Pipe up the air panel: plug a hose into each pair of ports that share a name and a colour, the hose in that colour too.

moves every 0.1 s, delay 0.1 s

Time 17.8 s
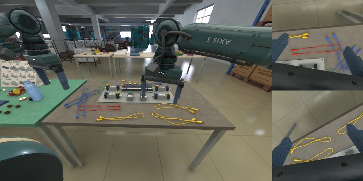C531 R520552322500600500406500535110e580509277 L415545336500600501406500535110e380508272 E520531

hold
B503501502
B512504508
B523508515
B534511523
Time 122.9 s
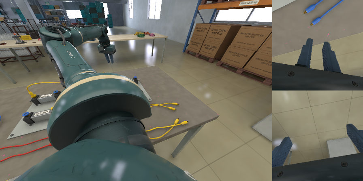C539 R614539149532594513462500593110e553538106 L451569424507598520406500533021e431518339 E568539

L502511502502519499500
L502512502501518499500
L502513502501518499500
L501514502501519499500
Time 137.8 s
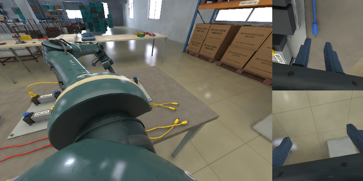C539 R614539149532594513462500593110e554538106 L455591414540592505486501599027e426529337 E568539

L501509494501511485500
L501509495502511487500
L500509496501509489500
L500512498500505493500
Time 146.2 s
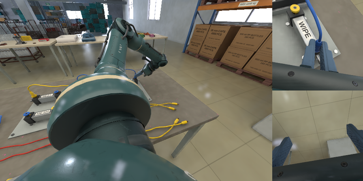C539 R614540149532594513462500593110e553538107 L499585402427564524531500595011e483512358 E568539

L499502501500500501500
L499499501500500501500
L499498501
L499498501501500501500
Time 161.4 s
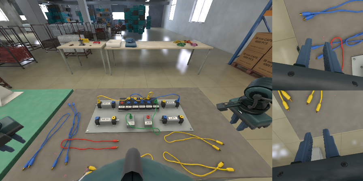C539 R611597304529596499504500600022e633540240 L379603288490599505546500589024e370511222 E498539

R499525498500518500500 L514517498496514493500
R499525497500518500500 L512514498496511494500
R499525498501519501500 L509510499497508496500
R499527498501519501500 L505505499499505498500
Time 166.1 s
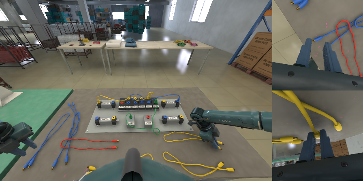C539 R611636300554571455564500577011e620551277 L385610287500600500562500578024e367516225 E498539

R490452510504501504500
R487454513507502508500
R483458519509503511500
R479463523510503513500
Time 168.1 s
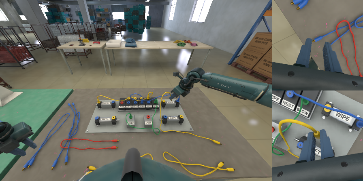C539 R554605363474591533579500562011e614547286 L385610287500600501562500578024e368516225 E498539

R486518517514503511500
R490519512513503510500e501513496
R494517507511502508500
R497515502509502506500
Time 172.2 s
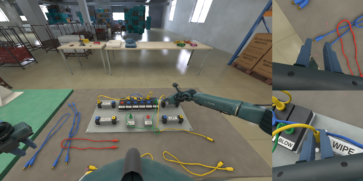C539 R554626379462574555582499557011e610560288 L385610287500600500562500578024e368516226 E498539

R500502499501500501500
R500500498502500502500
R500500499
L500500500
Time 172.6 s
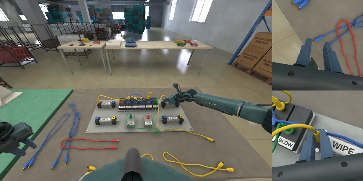C539 R554626378460572557582500557011e611560286 L384610287500600500562500578024e368516225 E498539

hold
hold
R500499499
R500498499
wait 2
R500499499
R500501500500500500513
hold
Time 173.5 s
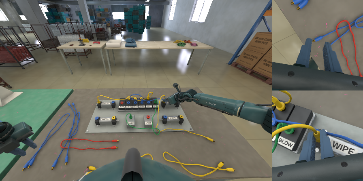C539 R554626378461572557582500557011e611560286 L384610287500600500562500578024e367516225 E498539

R500501500
hold
R500499500
R501495498
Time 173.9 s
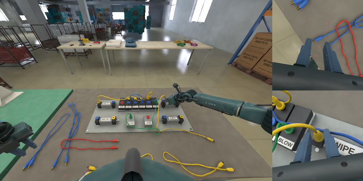C539 R554627378461572557582500557024e611560286 L384610287500600500562500578024e367516225 E498539

R503490496
R505483493
R507478491499500499497
R508474490494499496500
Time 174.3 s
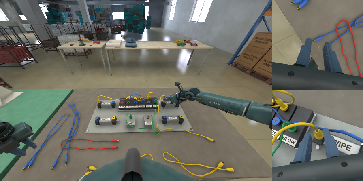C539 R556620375461573556582500557021e615556283 L384610287500600500562500578024e367516225 E498539

R510472487490498493500
R516473479487498491500
R523478471486498490500
R529484464486498491500
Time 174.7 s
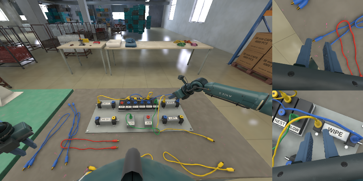C539 R563608367470586542580499559021e619548280 L385610287500600500562500578024e368516225 E498539

R532490461487498491500
R534495459488498491500
R534499459488497491500
R534501458489498492500
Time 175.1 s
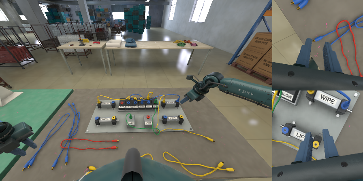C539 R577605349481595525578500562021e625544270 L385610287500600500562500578024e367516225 E498539

R534501458489498492500
R534502458489498491500
R534503459489498491500
R534508459488498491500
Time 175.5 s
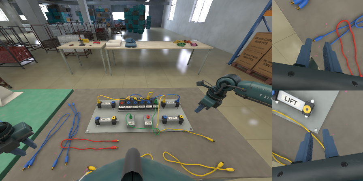C539 R592606331493599509577500564021e630542259 L385610287500600500562500578024e367516225 E498539

R532515461488498490500
R529524465488498490500
R525532470488498490500
R518537478489498490500
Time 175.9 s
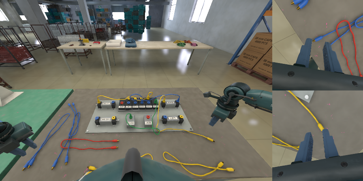C539 R605616316507599491575500567021e631543254 L384610287500600500562500578024e367516225 E498539

R512538486491498491500e496504516
R506533493493499493500e494505519
R503525498495500495500
R501515499
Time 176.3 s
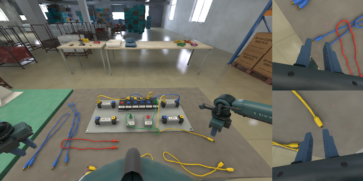C539 R608630312518596480574500568021e629546261 L385610287500600500562500578024e368516225 E498539

hold
hold
hold
R500502499497500497507
R501504499493500494500
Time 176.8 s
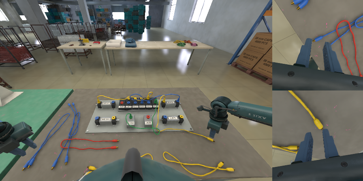C539 R608631312519596479574500568022e628547262 L384610287500600500562500578024e368516225 E498539

R501506499491500492500
R501507499489501490500
R501507499488501489500
R501507499488501489500
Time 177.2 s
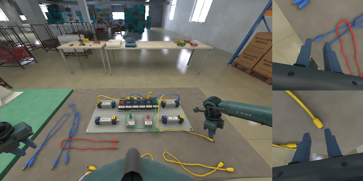C539 R609634311531588465574500567028e623550273 L384610287500600500562500578024e367516225 E498539

R502508498489501490500
R502508498489501490500
R501508499491501491500
R501509499493501493500
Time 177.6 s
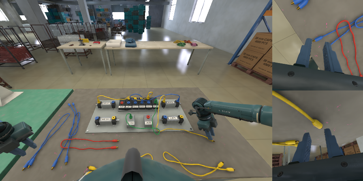C539 R609638310543576451575500566028e615555283 L384610287500600500562500578024e367516225 E498539

R501511500496500496500
R500513500
R501511499
R502507497
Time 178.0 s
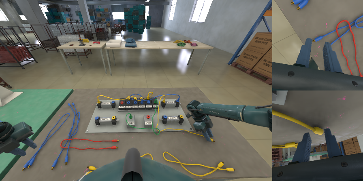C539 R610643310546571447576500565028e612559285 L384610287500600500562500578024e367516225 E498539

R502503498
hold
R501501499500500500472
hold
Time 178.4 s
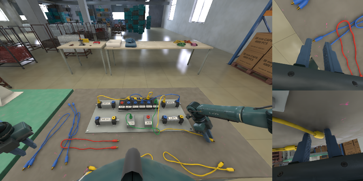C539 R610643310546571447576500566026e612559285 L385610287500600500562500578024e368516225 E498539

hold
hold
hold
hold
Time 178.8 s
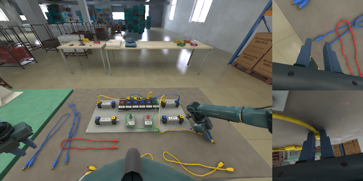C539 R610643310546571447576500566011e612559285 L385610287500600500562500578024e368516225 E498539

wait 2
R500488500
R498475500
R493462501
R488456502500501501500
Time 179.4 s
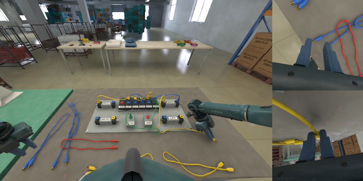C539 R609634310546571447575500566011e615554283 L384610287500600500562500578024e367516225 E498539

R482454504503501503500
R477458505506502506500
R470462507509503508500
R464466508510503509500e504483497
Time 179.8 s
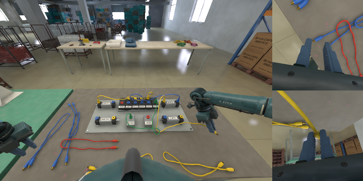C539 R599615312539579453577500564011e619547280 L384610287500600500562500578024e367516225 E498539

R459471510511502509500
R456476511512503510500
R453482513512503510500
R451487516511502509500
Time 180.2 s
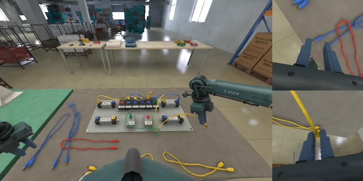C539 R580604317525591467580500561011e618542281 L384609287500600500562500578024e367516225 E498539

R450492518511502509500
R450495520512503509500
R452498522512503509500
R452500525512502509500
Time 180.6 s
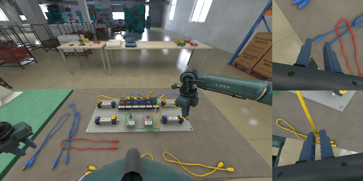C539 R558601325512598483582500558011e612542289 L384609287500600500562500578024e368516225 E498539

R452500528512502508500
R455500529512502508500e478500519
R456500531513502509500
R458501534513503509500
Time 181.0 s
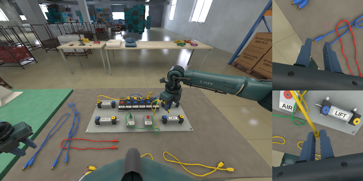C539 R538601338499600501583500555011e602543297 L384610287500600500562500578024e368516225 E498539

R460502536513503508500
R462502538514503508500
R464503540515503509500
R466505541516502509500
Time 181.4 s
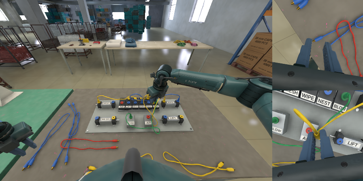C539 R521602354487597521586500551011e592546304 L385610287500600500562500578024e368516225 E498539

R469508541516502509500
R472510539516503509500
R477513535516503509500
R481515530517503508500
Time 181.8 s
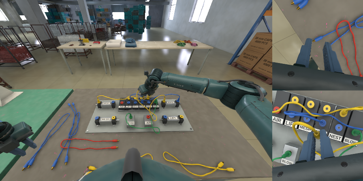C539 R508606371476587543588501548011e585552306 L385610287500600500562500578024e368516225 E498539

R486517523516503507500
R491517517514503507500
R495516510512502506500
R497514505509501504500e501513496
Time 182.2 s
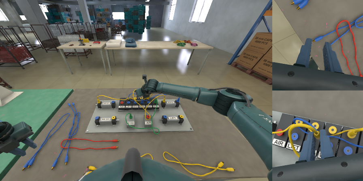C539 R503613378470573561590500544011e583560305 L384610287500600500562500578024e368516225 E498539

R499509502505501502500
hold
R500501500500500500500
hold
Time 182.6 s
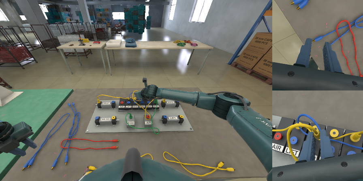C539 R503615379469570564590500544011e583562305 L384610287500600500562500578024e368516225 E498539

hold
R503493502
R505485505499500499500
R510484512498500499500
R515490517498500499500
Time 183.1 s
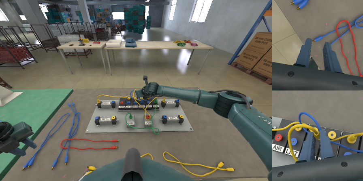C539 R505610381470571563590500544011e584559305 L385610287500600500562500578024e368516225 E498539

R515505516498500499500
R510518511
R505524505499500500500
R503522502
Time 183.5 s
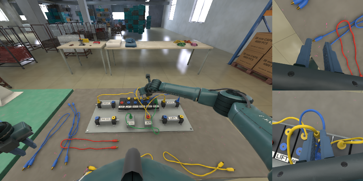C539 R509616386470573561590500544011e583560305 L385610287500600500562500578024e368516225 E498539

R501518500
R500514500
R500509500
R500506500
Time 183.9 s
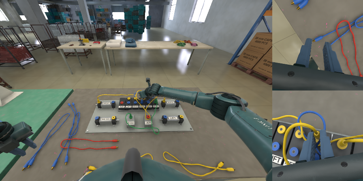C539 R510622387470573561590500544011e582563305 L384610287500600500562500578024e368516225 E498539

R500506500
R500507499
R500510499e498501500
R500513499
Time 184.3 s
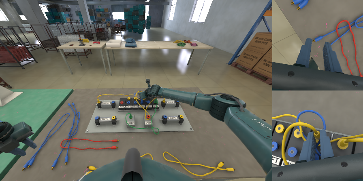C539 R509623387470572562590500544011e581564305 L385610287500600500562500578024e367516225 E498539

R500514499
hold
hold
R501509499
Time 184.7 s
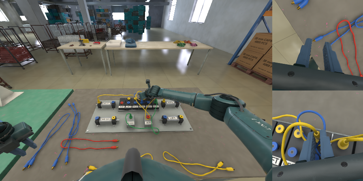C539 R509623387469572563590500544011e581564305 L384610287500600500562500578024e367516226 E498539

R501505499
R501504498
R501503497
R500502497
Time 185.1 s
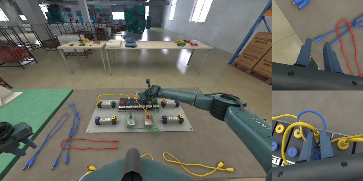C539 R510623386470573562590500544011e582564305 L385610287500600500562500578024e368516225 E498539

R498502499
R497502500
R498502501
R499502503
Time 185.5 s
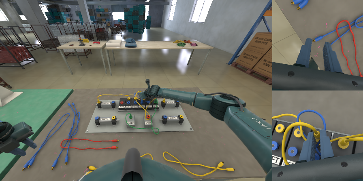C539 R509623387470573561590500544011e581564305 L384610287500600500562500578024e367516225 E498539

R501502503
R502502502
R503502501
R503502499
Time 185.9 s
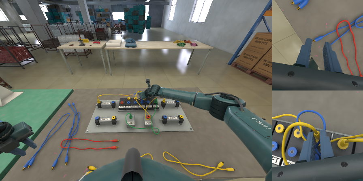C539 R510623387470573561590501544011e581564305 L385610287500600500562500578024e368516225 E498539

R502502498
R500502497
R498502498
R497502499
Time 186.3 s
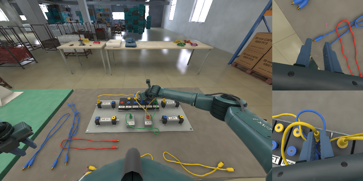C539 R510623386470573562590500544011e582564304 L384610287500600500562500578024e368516225 E498539

R496502500
R499503500
R500505500
R501509500
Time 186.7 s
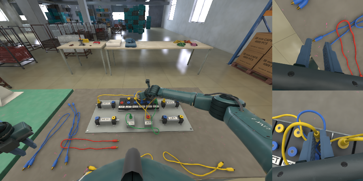C539 R509623387470573562590500544011e581564305 L384610287500600500562500578024e367516225 E498539

R501512500
R500512500
hold
hold
R500516500
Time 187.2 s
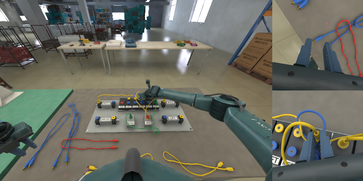C539 R510624387470572562590500544011e581565305 L384610287500600500562500578024e367516226 E498539

R500520500499500499500
R500523500
R501522499
R501522500497500498500
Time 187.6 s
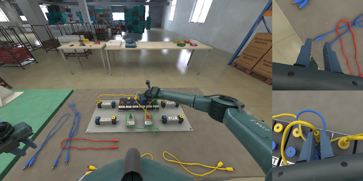C539 R509625387469571563590500544011e581566305 L384610287500600500562500578024e367516226 E498539

R500522500494500497500
R500522501492501496500
R500521501493501496500
R501514500498500498500
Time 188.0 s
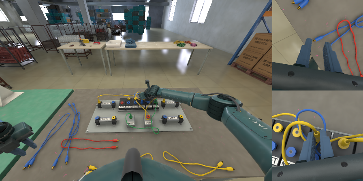C539 R509625388472575559590500543011e579564307 L384610287500600500562500578024e367516226 E498539

R501507499502500501500e505501498
R501503499503500502500
R501500499
hold
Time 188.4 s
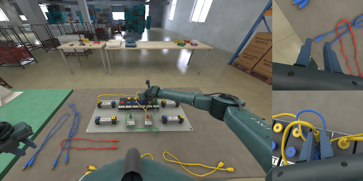C539 R510624386470573562590500544011e581564305 L384609287500600500562500578024e368516225 E498539

R501500499500500500500
hold
hold
R501507500498500500500
R501513500498500501500
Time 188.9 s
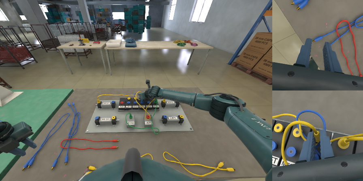C539 R510625387469573561590501544011e581564305 L385609287500600500562500578024e368516225 E498539

R501518500500500500500
R500523499502501498500
R500523499500501495500
R500523500496500493500
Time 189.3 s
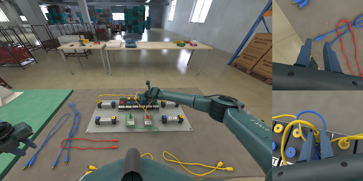C539 R509625388470570565590498543011e580566305 L384610287500600500562500578024e367516226 E498539

R500523500492500495500
R501523501490500499500
R502523501493500503500
R502521500497501504500
